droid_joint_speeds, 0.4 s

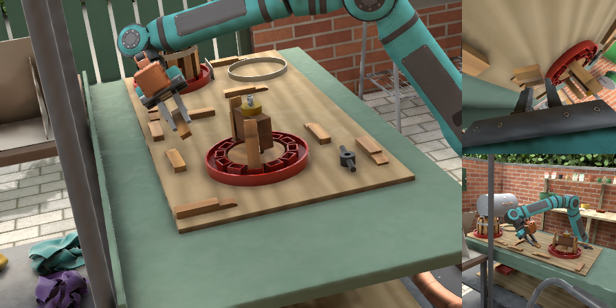R joints 4 26 77 36 107 -97, 817 71 74, -42 59 -69, -91 -20 37, 25. Base. Camera 521 1639 711, 11 -90 -42, -99 -6 -12

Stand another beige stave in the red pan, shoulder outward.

[-0.33, -0.03, -0.09, -0.55, 0.14, 1.12, 1.00, 0.000, 0.000, 0.000]
